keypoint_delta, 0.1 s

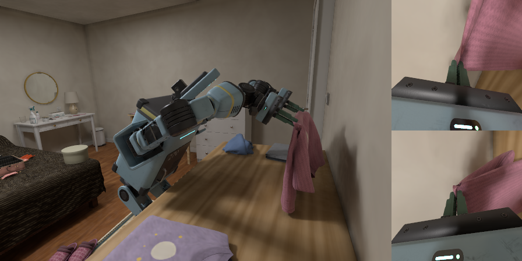R 346 168 769, 77 47 -43, -41 88 23, 5. L 463 164 963, 78 47 -42, -41 88 23, 3. Base. Camera 1333, -1 24 97, 100 4 0

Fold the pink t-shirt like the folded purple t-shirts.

R510500494505502513509494509 L499499502507496509504504512
